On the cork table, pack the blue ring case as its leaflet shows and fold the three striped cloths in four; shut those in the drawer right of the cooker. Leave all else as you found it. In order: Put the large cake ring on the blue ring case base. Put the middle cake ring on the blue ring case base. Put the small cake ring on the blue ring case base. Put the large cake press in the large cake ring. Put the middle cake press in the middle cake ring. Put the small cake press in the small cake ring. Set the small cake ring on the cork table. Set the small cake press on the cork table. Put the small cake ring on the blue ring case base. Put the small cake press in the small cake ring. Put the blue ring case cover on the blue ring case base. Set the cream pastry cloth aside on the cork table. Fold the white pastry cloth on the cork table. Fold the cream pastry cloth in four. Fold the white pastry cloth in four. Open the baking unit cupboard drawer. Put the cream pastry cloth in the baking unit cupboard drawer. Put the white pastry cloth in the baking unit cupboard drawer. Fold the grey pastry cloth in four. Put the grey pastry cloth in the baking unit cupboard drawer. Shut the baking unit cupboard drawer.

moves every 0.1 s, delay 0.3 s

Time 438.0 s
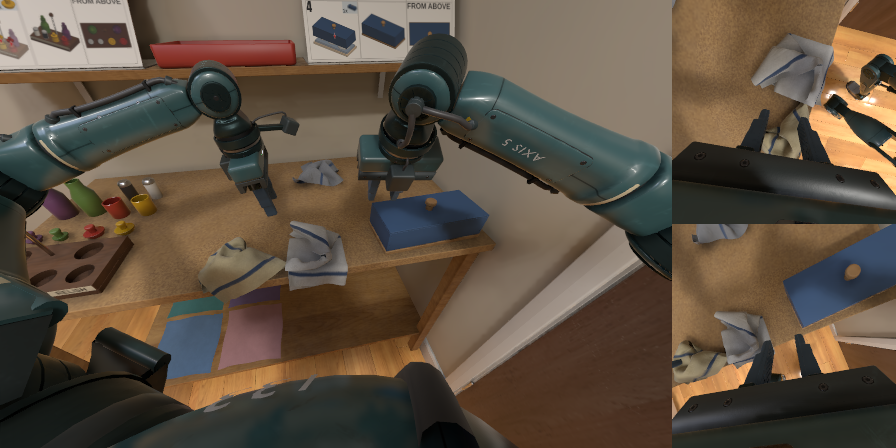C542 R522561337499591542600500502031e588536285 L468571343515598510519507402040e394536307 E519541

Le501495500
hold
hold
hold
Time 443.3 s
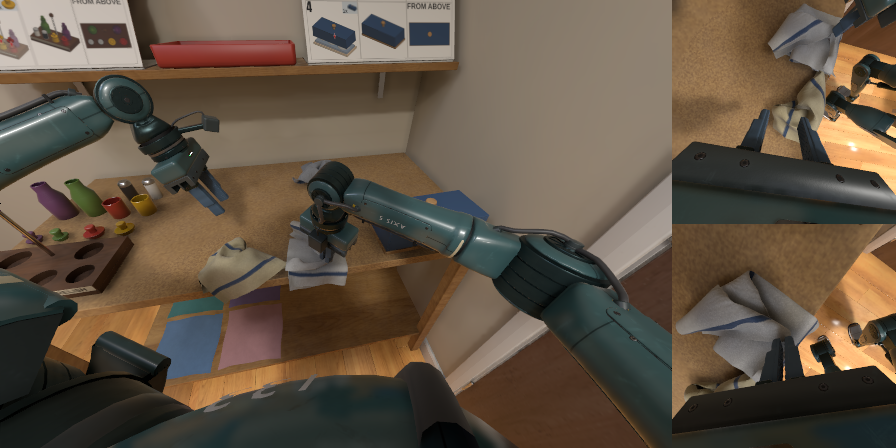C542 R495602334494599515582514445002e564557290 L441573346533594507519500402040e378539284 E519541

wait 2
R502497499502499503500
R505493497504499505500
R507492496505500506500
R507493496504499506500
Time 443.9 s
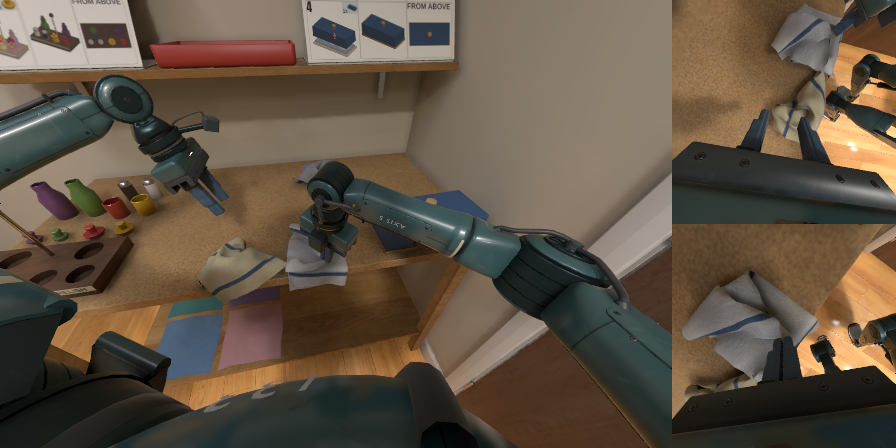C542 R495602334492598516583515446002e566557289 L441573346533594507519500402040e378539284 E519541

R507494496504499507500
R507495496504499507500
R507497496504499506500
R508500496504499506500
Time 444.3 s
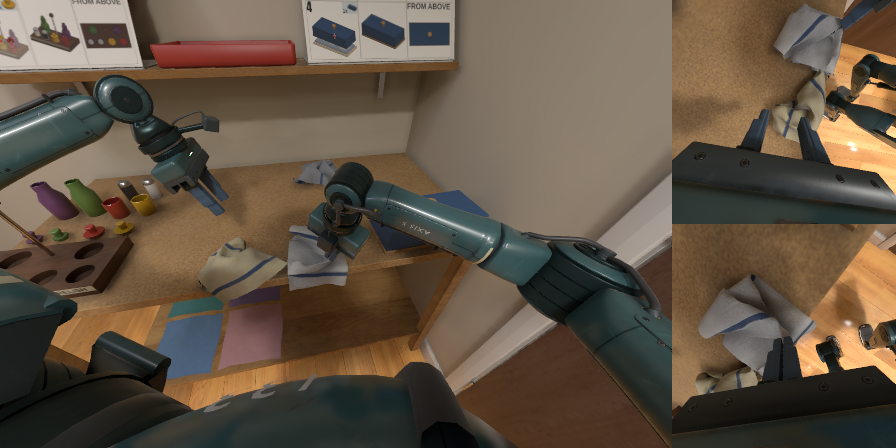C542 R498599332483596522581527448002e575559287 L441573346533594507519500402040e378539284 E519541

R508503496504500506500
R508504496504500506500
R508504496504499506500
R508504496504499506500
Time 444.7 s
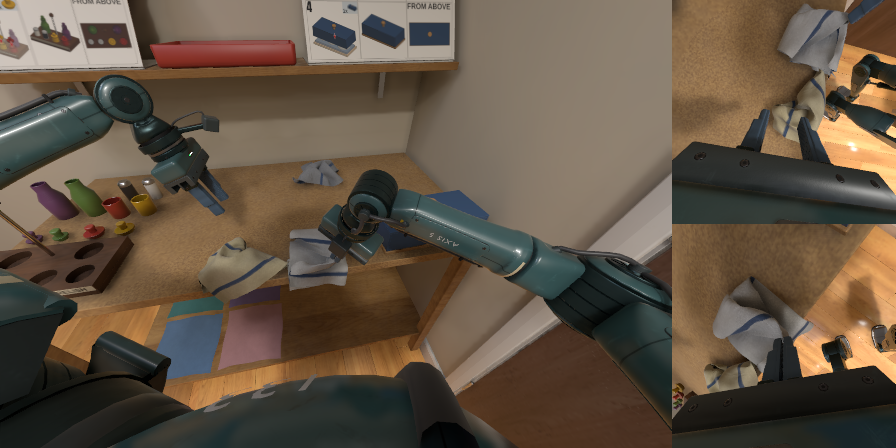C542 R501598331474592528579537451002e583562284 L441573346533594507519500402040e378539284 E519541

R507504497504499506500
R506503497504500505500
R505502498502500503500
R503502499
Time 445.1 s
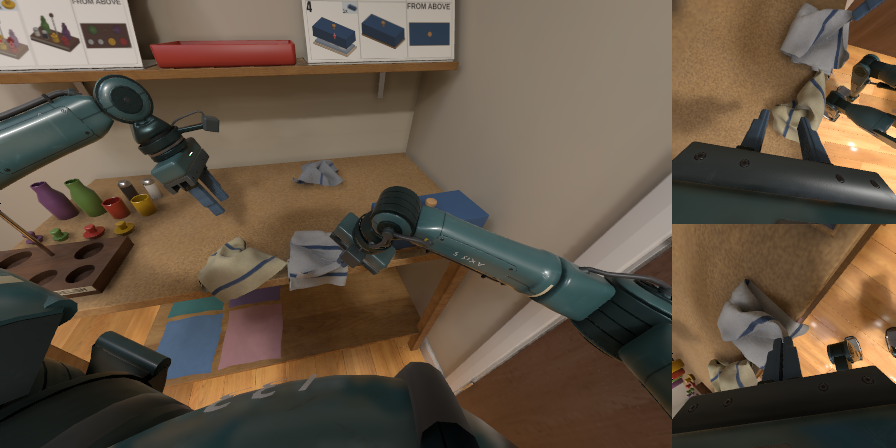C542 R504600329467589532576546453002e589566280 L441573346533594507519500402040e378539284 E519541

hold
hold
hold
hold
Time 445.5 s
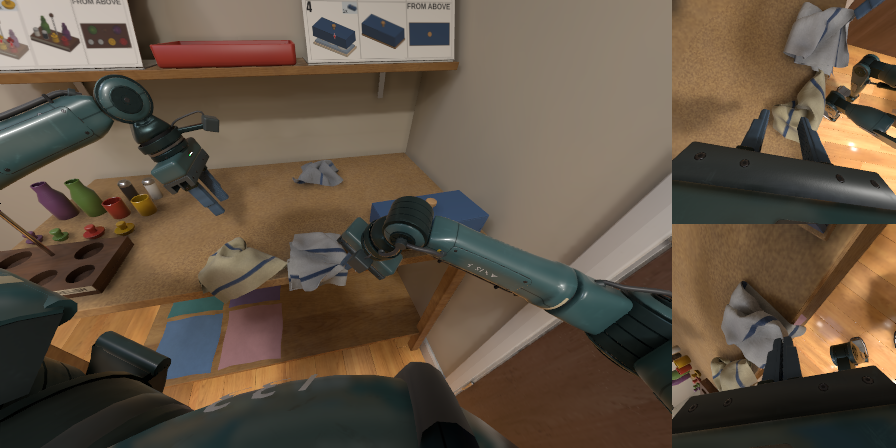C542 R506601329463586534574550455002e593568277 L441573346533594507519500402040e378539284 E519541

L500500500499499500500
L503502501498494499500
L507505502496489497500
L508506502495486496500
L508506503495485496500
L508506502495485497500
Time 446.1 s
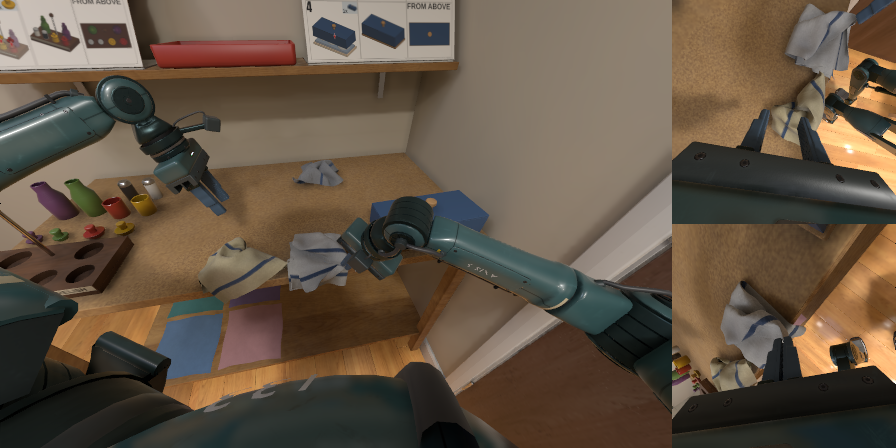C542 R506601329463587534574549455002e593568277 L442574346534594507525498403040e378539284 E519541

L509506502495486497497
L509506503496486496497
L508506503496485496500
L508506502495485496500
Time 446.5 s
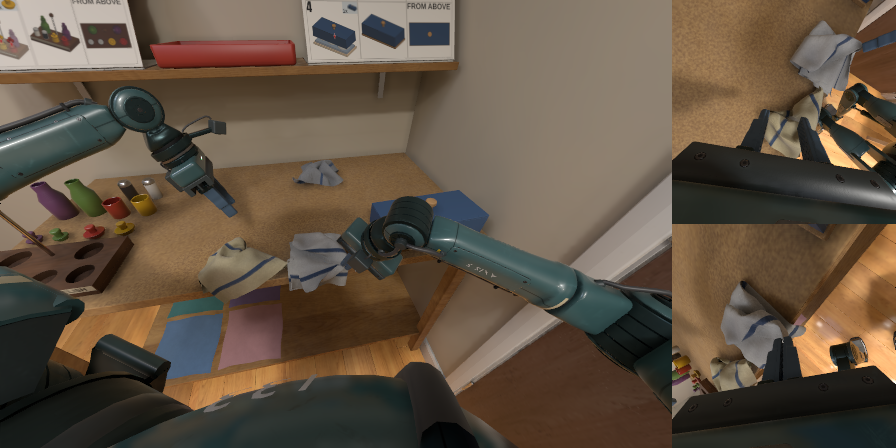C542 R506601329463587534574549455002e593568277 L446577347537593507547488413038e379539285 E519541

L508506502495486496500
L508506502495486496500
L508505503495486497500
L508505503495486497500
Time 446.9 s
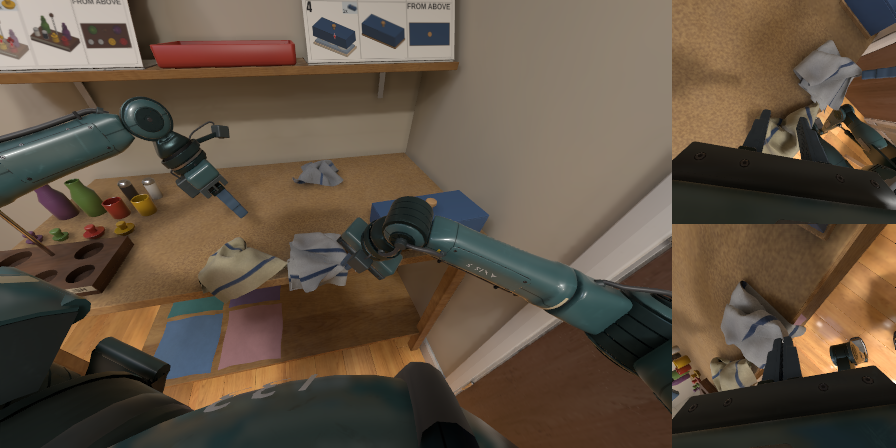C542 R506601329463587534574549455002e593568277 L449580348541591509564479426037e379539286 E519541

L508506503495486496500
L508507502495485496500
L508506503496485496500
L508505503496486497500
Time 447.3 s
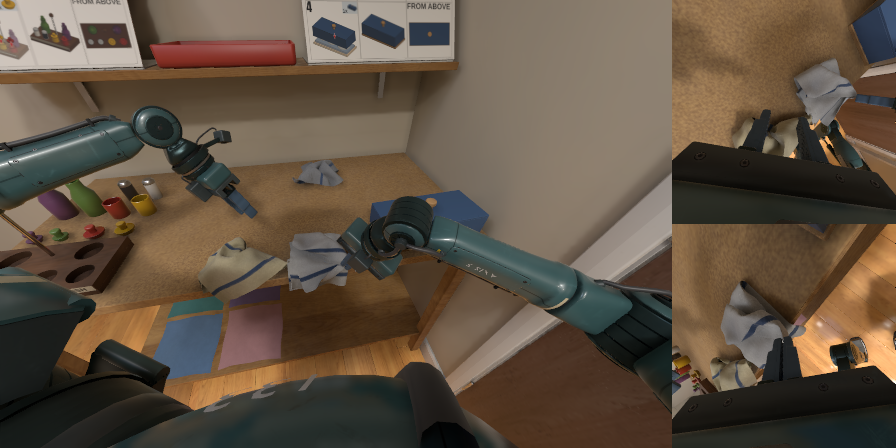C542 R506601329463587534574549455002e593568277 L452582349543590511575471440037e379540287 E519541

L508506502495486497500
L508506503495486496500
L508506503495486496500
L508505503495485496500
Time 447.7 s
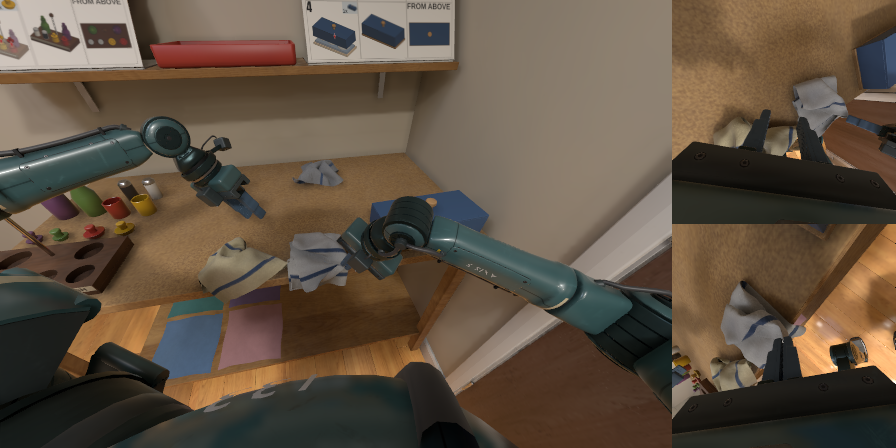C542 R506601329463587534574549455002e593568277 L456584350544588514584464460037e380540288 E519541

L508506503495485496500
L507506502495486497500
L507506502496486497500
L507505503496486496500
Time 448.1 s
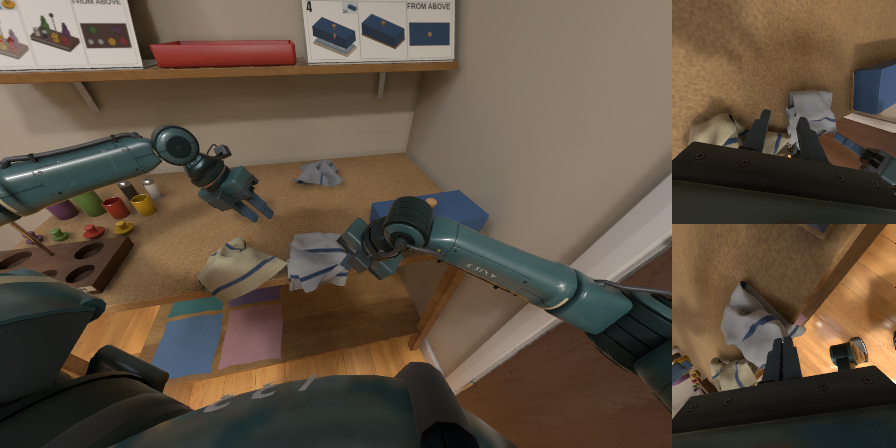C542 R506601329463587534574549455002e593568277 L459587352546587517588457482037e381541289 E519541

L506505503495486496500
L504503502497491498500
L503502500
L501501500500500500500
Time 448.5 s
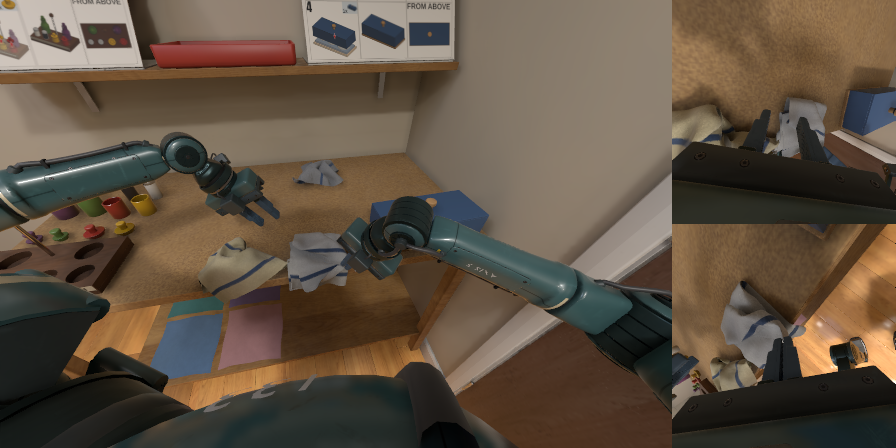C542 R506601329463587534574549455002e593568277 L462589353547586521587452504037e381541290 E519541

hold
hold
hold
L502500499502507502500
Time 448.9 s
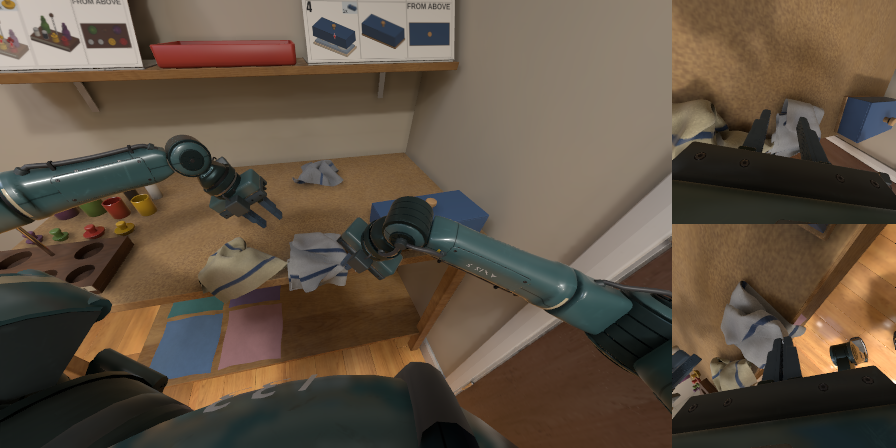C542 R506601329463587534574549455002e593568277 L463590353546586521587451510037e382542291 E519541

L504500497504515503497
L505501497504518504500
L505501497504518504500e504497508
L505501496504518504500
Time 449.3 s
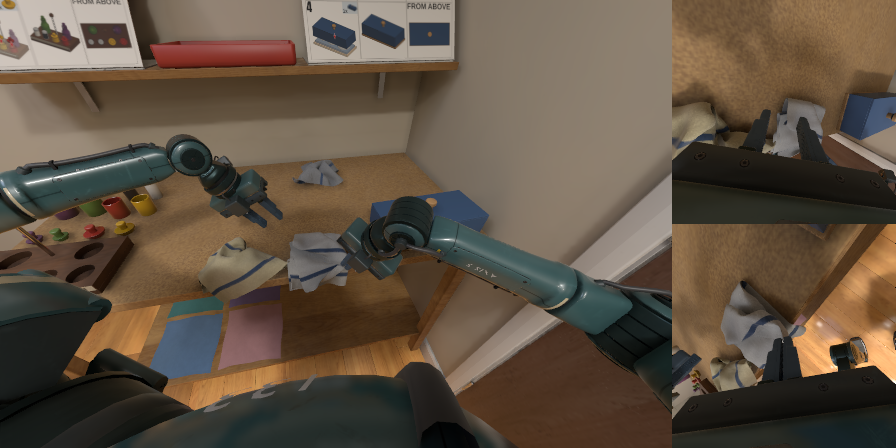C542 R506601329463587534574549455002e593568277 L464590352546587519588453499034e382542292 E519541

L505500497505517504500
L505501497505517504500
L505501497504517504500
L504501497504517504500
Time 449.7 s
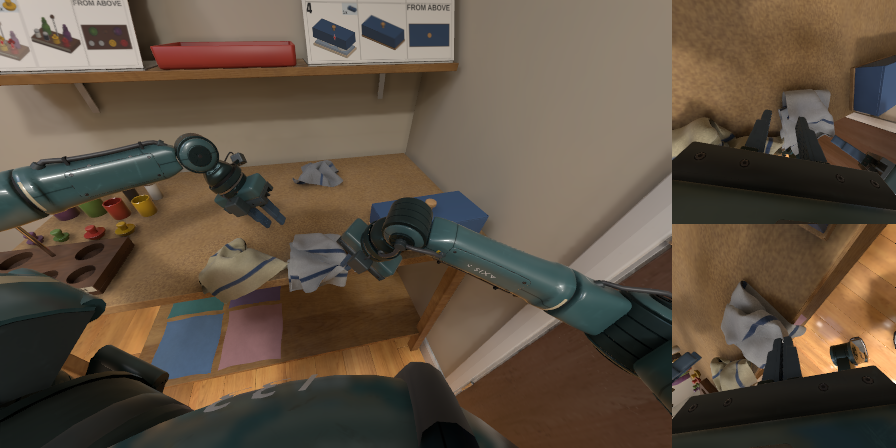C542 R506601329463587534574549455002e593568277 L466591351546588513588458476034e384542294 E519541

L505501497504518505500
L505501497505518505500
L504501497505517504500
L504501497504517504500
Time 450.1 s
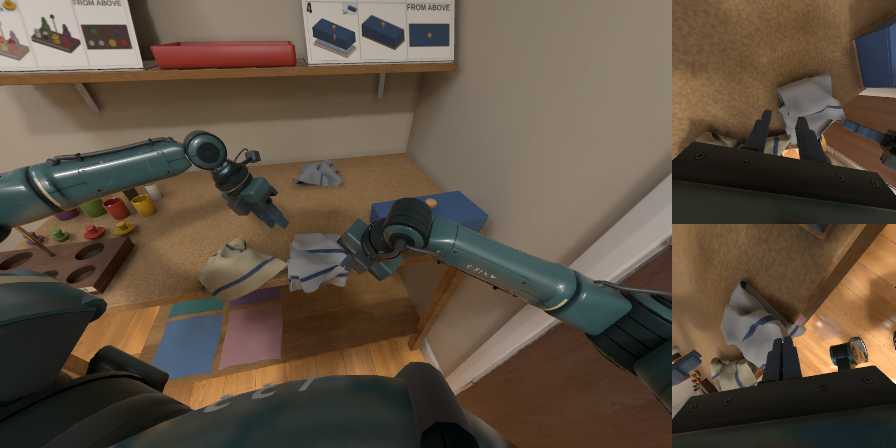C542 R506601329463587534574549455002e593568277 L468591350543590508581465452034e386542297 E519541

L504501497504517504500
L505500497504518504500
L504500497505517504500e506496508
L504501498505517504500
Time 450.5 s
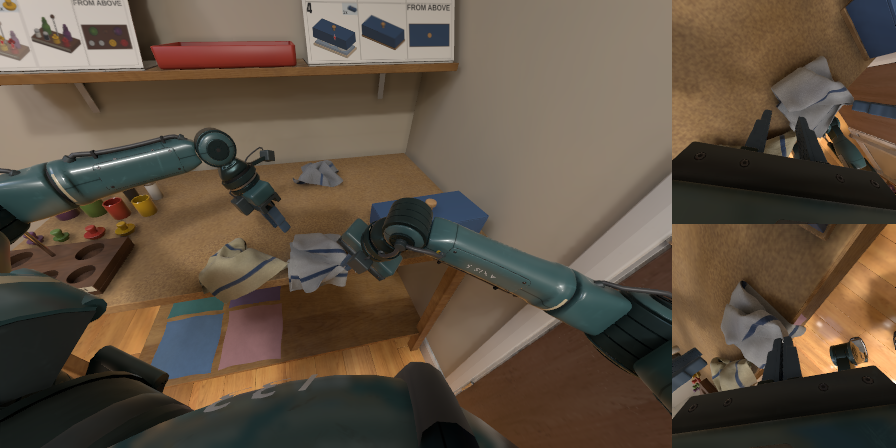C542 R506601329463587534574549455002e593568277 L470592348539592503567474430034e388543300 E519541

L504501498504517504500
L504501498504518504500
L504501497504518504500
L504501497505517504500
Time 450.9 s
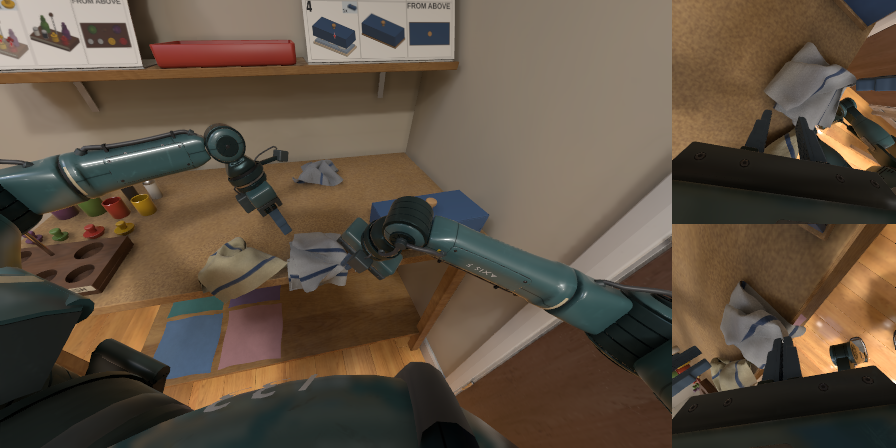C542 R506601329463587534574549455002e593568277 L471591347534594500548483414034e391541303 E519541

L504501498505517504500
L504501498504517505500
L504501498504517505500
L504502498505517504500
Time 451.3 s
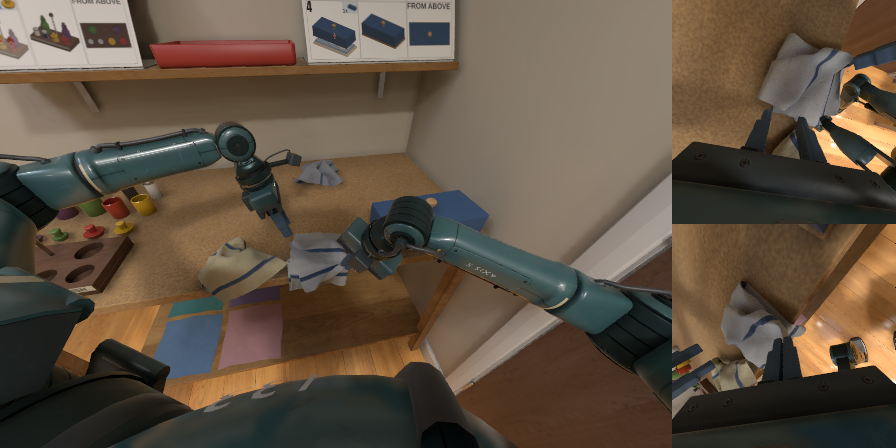C542 R506601329463587534574549455002e593568277 L473592346528596498524491403034e394541306 E519541

L503504499504516503500
L503507499502510502500
L503510500501504501500
L503513500
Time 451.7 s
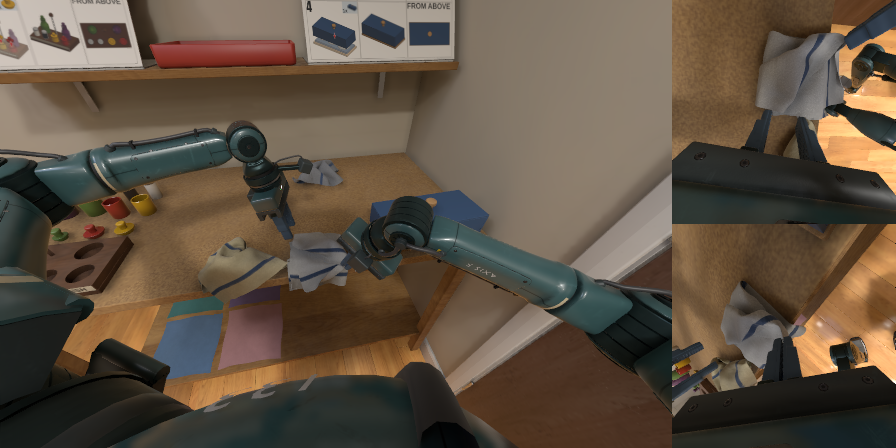C542 R506601329463587534574549455002e593568277 L475593345521598498496499400034e397542310 E519541

L503514501
L503514501
L503514500
L503513500e503502502
